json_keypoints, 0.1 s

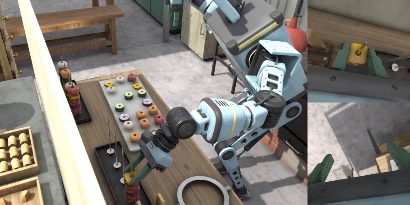R 363 -231 236, 0 0 -100, 0 100 0, 110. L 694 639 132, 69 15 -71, 22 -98 0, 37. Base. Camera 771 1260 848, -17 -79 -59, -98 20 2
{"right": {"points": [363.4, -231.2, 356.5, 363.4, -296.1, 236.5, 363.4, -166.1, 236.5]}, "left": {"points": [611.4, 620.4, 217.2, 700.6, 611.2, 132.6, 688.1, 666.4, 132.4]}, "base": [0.0, 0.0, 0.000]}

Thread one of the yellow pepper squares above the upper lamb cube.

{"right": {"points": [363.3, -231.2, 356.5, 363.3, -296.2, 236.5, 363.3, -166.2, 236.5]}, "left": {"points": [611.3, 620.5, 211.2, 701.9, 605.3, 126.7, 686.8, 672.3, 126.3]}, "base": [0.2, 0.0, 0.000]}
